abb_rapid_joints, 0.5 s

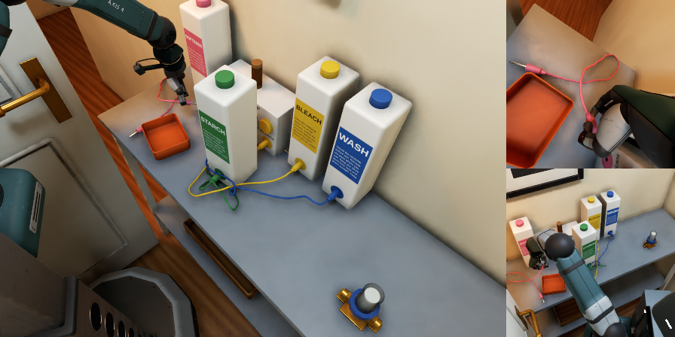R joints 49 47 91 32 -54, 406 -428 70, -50 -17 -85, 86 0 -51, 4, tips 19 34 106, 18 59 108, 6 46 63. Torso joints 705. Base. Camera -374 -441 760, 58 -14 -80, -25 -97 -1
MoveAbsJ [49.1,46.8,90.8,32.0,-54.4], vmax, fine, tool0;
g_MoveTo 3.5;
Set_thumb [19.0,33.6,105.7];
Set_index [18.5,58.6,107.7];
Set_middle [6.1,45.6,62.5];
Set_torso [705.4];
Set_base [0.0,0.0,0.0];

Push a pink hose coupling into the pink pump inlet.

MoveAbsJ [50.3,45.8,96.5,21.0,-81.9], vmax, fine, tool0;
g_MoveTo 0.0;
Set_thumb [18.4,39.5,102.7];
Set_index [20.1,49.6,102.8];
Set_middle [6.1,45.6,62.6];
Set_base [0.2,0.0,0.0];
